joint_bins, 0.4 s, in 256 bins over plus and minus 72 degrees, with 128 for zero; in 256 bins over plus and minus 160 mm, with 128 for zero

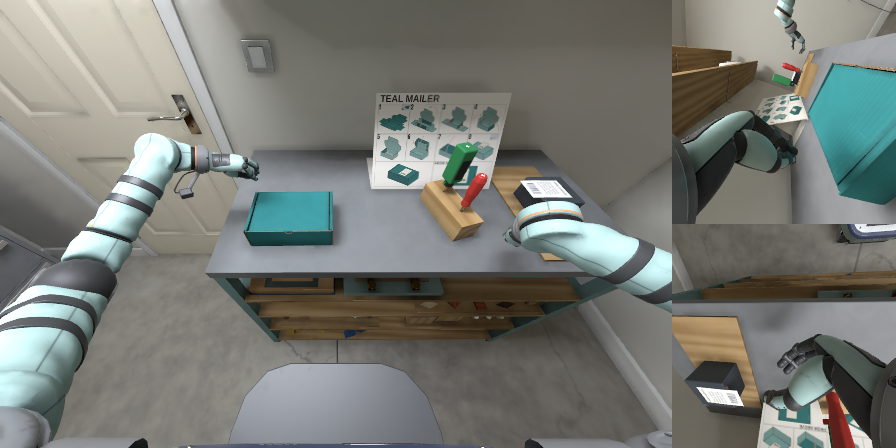R joints 21 79 -25 126 62 -101 -48, 452 -454 141, 69 -71 -15, 2 23 -97, 35, tips 12 15 104, 18 63 105, 4 63 106. L joints 47 44 -16 70 124 -79 -62, 609 228 149, 44 -32 -84, -4 93 -38, 0, tips 11 -36 104, 18 -41 105, 3 -42 105. Torso joints 285. Base. Head 0 46. Camera 116 -1 547, 63 0 -78, 0 -100 0

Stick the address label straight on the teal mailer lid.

132 129 123 99 115 158 86 112 128 128 128 128 128 128 128 128 128 128 128 128 128 128 128 128 0 128 128 128 128 128 128 128 128 128 128 128 128 128 128 128
